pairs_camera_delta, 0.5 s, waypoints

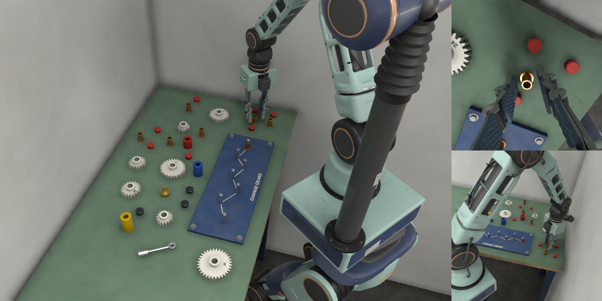R 96 -119 1494, -1 71 70, 91 -28 30, 32. Camera 992, 2 -71 -70

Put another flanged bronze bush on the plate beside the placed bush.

position x=-1 y=+0 z=+0 grip=-32
